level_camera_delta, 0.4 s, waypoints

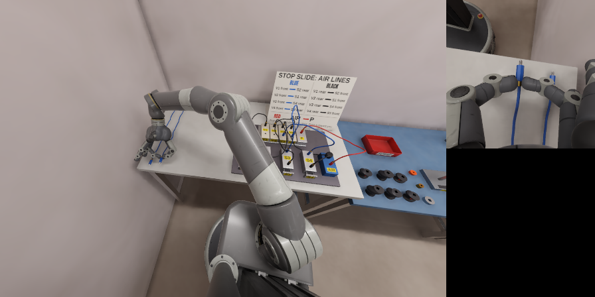R -318 669 375, -8 82 -56, -100 -7 5, 5, tips 0 -17 159, 30 108 170, 0 12 160, -30 99 174. Base. Head 13 57. Camera 1545, 0 84 54, 100 0 0

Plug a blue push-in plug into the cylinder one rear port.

R559435505504502489495t500512493i500494504m500482489r500496502 B500500500
